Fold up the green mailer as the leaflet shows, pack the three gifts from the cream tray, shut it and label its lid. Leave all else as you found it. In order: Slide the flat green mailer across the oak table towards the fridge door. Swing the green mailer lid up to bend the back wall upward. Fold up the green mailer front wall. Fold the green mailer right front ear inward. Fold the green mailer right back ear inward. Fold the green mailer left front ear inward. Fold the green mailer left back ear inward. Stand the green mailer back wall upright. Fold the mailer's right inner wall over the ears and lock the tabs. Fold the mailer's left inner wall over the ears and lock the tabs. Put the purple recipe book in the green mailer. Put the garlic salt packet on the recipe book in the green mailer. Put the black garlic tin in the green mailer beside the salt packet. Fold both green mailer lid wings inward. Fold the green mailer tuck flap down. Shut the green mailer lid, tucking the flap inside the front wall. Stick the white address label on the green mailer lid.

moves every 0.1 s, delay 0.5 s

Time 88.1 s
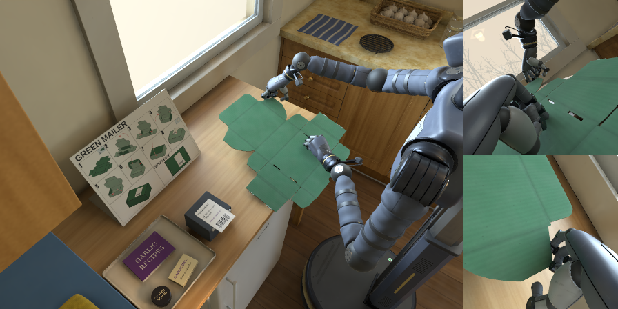C549 R545755546508600500400508503025t516519607i516575607m506544575r490540566l479539559e641710525 L578764488473571565527570434000t521456580i517451625m506456574r490460566l477461560e595747360

hold
R501497500 Li501506498
R508484496500498500500i500500499
R515472491500495500500e518494512
R520466487500492502500 Li501506498
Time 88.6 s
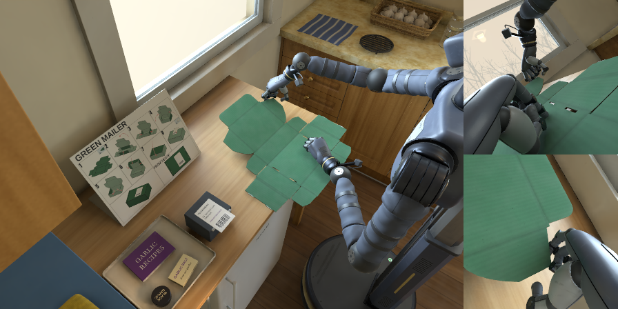C549 R545755546508600500400508503025t516519607i516575608m506544575r490540566l479539559e641710525 L578766488473570566526571435000t521456580i517449625m506456574r490460566l477461560e596748360

R521467484499488504500
R523470481499481504500i500498499
R523473480498475504500 Li501506498
R522479479497472503500i500497500
R521483479496471503500
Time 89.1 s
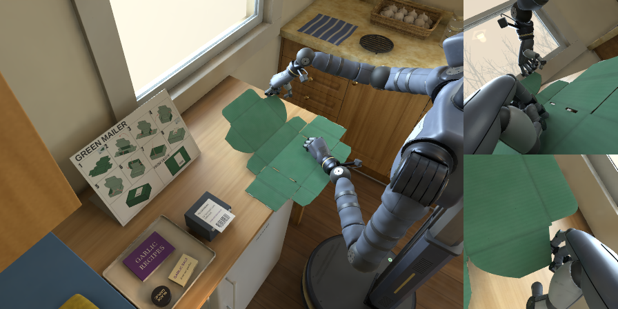C549 R550746543507600501400507497026t516519607i516577608m506544575r490540566l479539559e647709529 L578766488473570566526572435000t521456580i517451625m506456574r490460566l477461560e596748360

R520487479495471502500 Li500505498
R519490478494471501500
R519494474493475499500
R519500469493480498500
R515510468494486497500
